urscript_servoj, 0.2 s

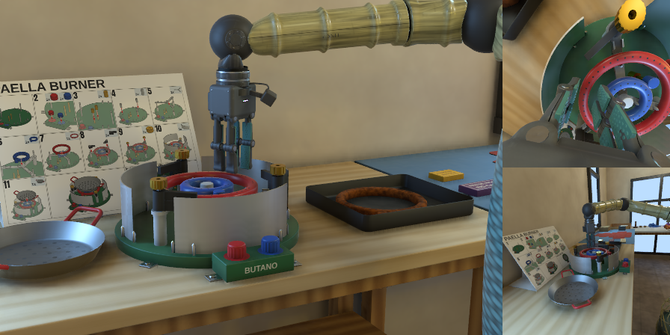R joints 108 21 77 87 107 85 -137, 792 38 106, 0 1 -100, -34 94 1, 33. Torso joints 534. Base. Camera -290 748 406, 80 -55 -24, -57 -82 0
servoj([1.8850, 0.3694, 1.3497, 1.5206, 1.8745, 1.4796, -2.3854])
rq_move(180)
set_torso([0.534])
set_base([0.000, 0.000, 0.0000])

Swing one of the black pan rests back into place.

servoj([1.9245, 0.3555, 1.3641, 1.4872, 1.9079, 1.5156, -2.3392])
set_base([0.000, 0.000, 0.0002])
